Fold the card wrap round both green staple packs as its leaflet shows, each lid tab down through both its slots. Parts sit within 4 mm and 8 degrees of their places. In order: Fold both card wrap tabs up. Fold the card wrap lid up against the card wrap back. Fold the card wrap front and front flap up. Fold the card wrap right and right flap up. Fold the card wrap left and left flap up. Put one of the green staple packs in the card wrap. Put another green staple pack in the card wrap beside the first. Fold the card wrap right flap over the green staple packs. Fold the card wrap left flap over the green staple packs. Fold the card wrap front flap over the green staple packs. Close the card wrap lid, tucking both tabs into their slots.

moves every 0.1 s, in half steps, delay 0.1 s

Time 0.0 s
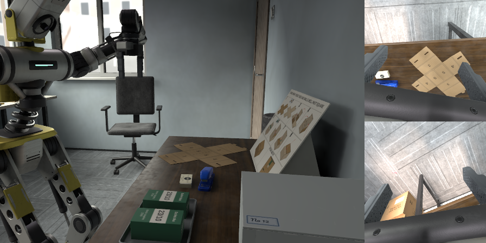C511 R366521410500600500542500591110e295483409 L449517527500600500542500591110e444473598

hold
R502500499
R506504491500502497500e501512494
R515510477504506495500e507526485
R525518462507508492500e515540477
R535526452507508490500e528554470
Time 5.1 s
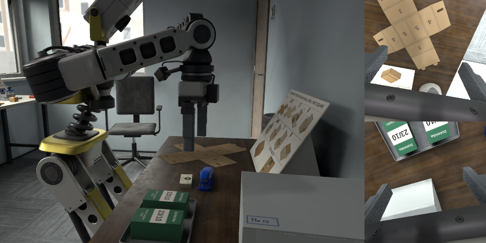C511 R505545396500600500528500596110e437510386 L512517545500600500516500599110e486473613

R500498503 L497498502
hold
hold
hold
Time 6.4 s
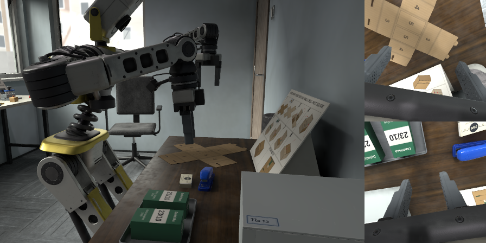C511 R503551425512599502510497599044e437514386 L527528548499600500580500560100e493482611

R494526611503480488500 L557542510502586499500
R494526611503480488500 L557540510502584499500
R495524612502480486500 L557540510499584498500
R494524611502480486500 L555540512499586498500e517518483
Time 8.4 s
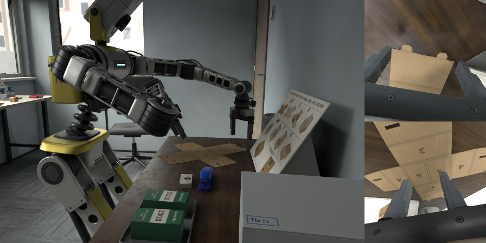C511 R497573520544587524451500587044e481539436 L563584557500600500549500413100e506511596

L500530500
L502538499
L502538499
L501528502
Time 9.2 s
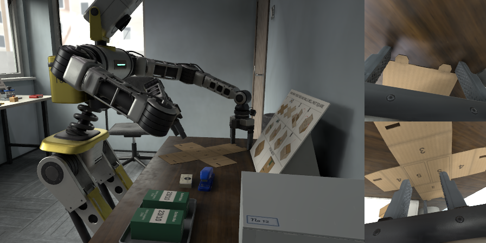C511 R497573520544587524451500587044e481539436 L564595557500600500549500413100e506516593

L500504500500500500475
hold
L500504500
hold
hold
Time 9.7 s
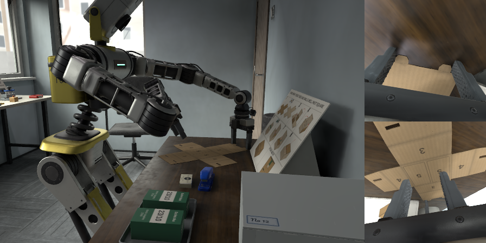C511 R497573520544587524451500587044e481539436 L564595557500600500549500413086e506516593

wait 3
L500500500508500487500
L501498502516500474500
L498498501516500468500
L498498501516500468500
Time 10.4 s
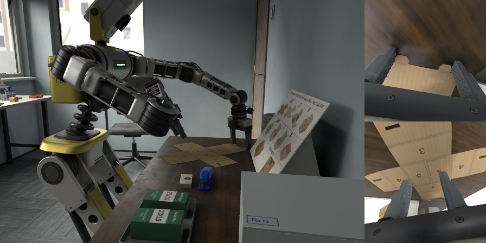C511 R497573520544587524451500587044e481539436 L564594557513599508549500413087e505514595

L500498500518500470500
L499498498518500470500
L499498498518502467500
L497498500518502467500
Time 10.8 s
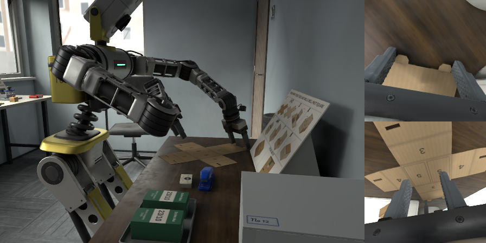C511 R497573520544587524451500587044e481539436 L564593557536591521549500413087e505512598

L497498500518500470500e507500485
L499498498518500470500
L499498498518500470500
L499498498516500468500
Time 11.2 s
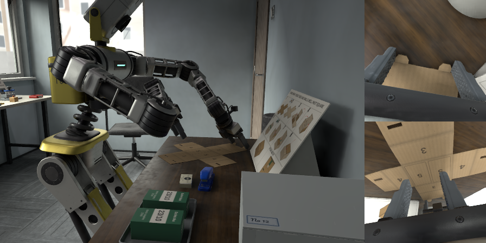C511 R497573519544587524451500587044e481539436 L563592557557576532549500413087e506512595

L499498498518500467500
L497498500518500470513
L499500498509500481500
L500500500
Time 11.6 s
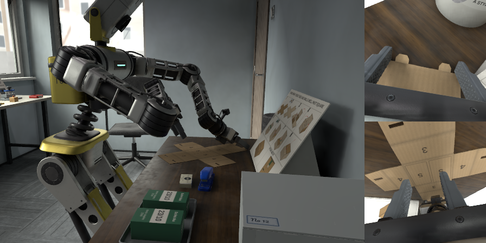C511 R497573520544587524451500587044e481539436 L563592556572557540548500412100e507516590

hold
L501498502500498503500
L503496500493498515500
R504504502 L504494502486500525500
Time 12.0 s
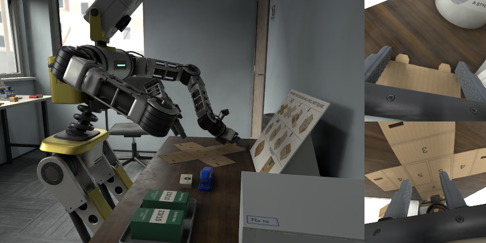C511 R497573520544587524451500587044e481539436 L563592556571558540549500413100e507517589

R529530516502500496500 L505492504482500530500
R557562530504500492500 L504492502482500533500
R564580533506500491500 L504492502482500533500
R553580528506500488500e483534515 L505494504482500533460
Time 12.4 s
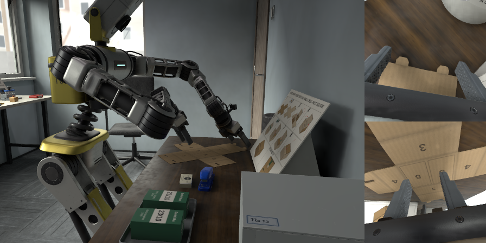C511 R505582524547585526452500588044e481541437 L564590557555577531549500413100e506512595

R530558518504498492500e485528511 L508496504484500532460
R509532506 L507500502482500530460
R503518500 L505504504481500531500
R500514500 L505506504482500533500
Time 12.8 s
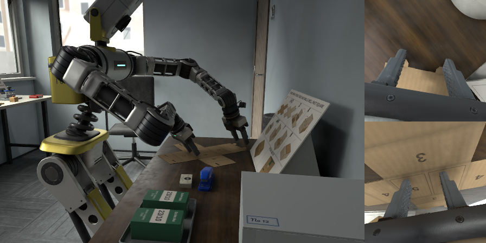C511 R511593527550582528451500587044e478546440 L565590558535592520549500413058e505510598

L505508504484500532500
L504510502484500532500
L504510502482500533500
L506510501482502530500
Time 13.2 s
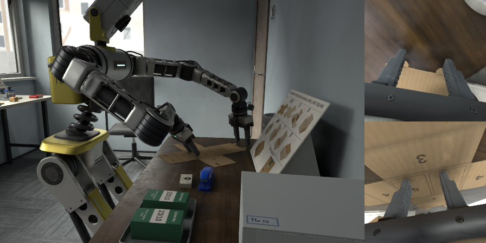C511 R511593527551581529451500587044e478546439 L566591558511599507549500413058e505512596

L503514500489502518500e508510474
L500518500e503504488
L496510498e500504500
L492504496
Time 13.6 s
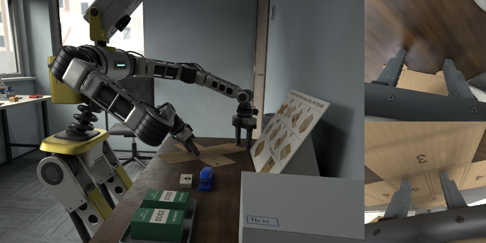C511 R511593527551581529451500587044e478546439 L566594558500600500549500413058e507515591

L495498496
L492498496
L492496496
L489496495
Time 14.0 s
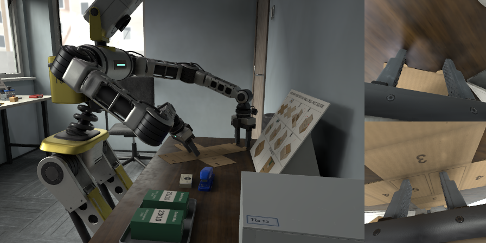C511 R511593527551581529451500587044e478546439 L566593558501600500549500413058e507515592

L487498492
L487500492
L484502492
L484502492
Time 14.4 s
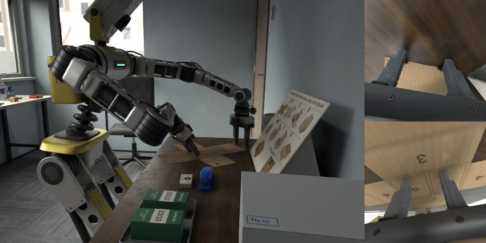C511 R511593527551581529451500587044e478546439 L564592557500600500549500413058e506514594

L483502490
L484504492
L489506495
L496508498
